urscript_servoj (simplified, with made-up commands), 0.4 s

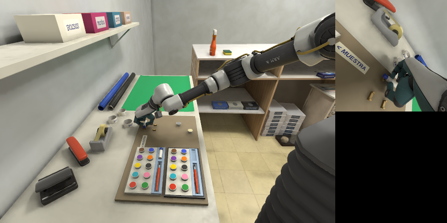R joints -16 59 78 28 -39 33, 338 -680 872, -11 -22 -97, 89 -46 0, 2, tips 18 33 106, 19 58 108, 6 44 70, -10 40 62, -21 40 56. Torso joints 441. Base. Camera 525 -3 1374, -36 -77 -52, -90 43 -1
servoj([-0.2761, 1.0277, 1.3558, 0.4814, -0.6860, 0.5794])
rq_move(249)
set_thumb([0.018, 0.033, 0.106])
set_index([0.019, 0.058, 0.108])
set_middle([0.006, 0.044, 0.070])
set_ring([-0.010, 0.040, 0.062])
set_little([-0.021, 0.040, 0.056])
set_torso([0.441])
set_base([0.000, 0.000, 0.0000])

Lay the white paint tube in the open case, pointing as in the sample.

servoj([-0.5316, 1.2876, 1.4924, 0.7353, -0.4746, 0.6156])
rq_move(255)
set_thumb([0.018, 0.037, 0.105])
set_index([0.019, 0.053, 0.105])
set_middle([0.006, 0.044, 0.065])
set_ring([-0.010, 0.040, 0.058])
set_little([-0.021, 0.041, 0.053])
set_base([0.000, 0.000, 0.0001])
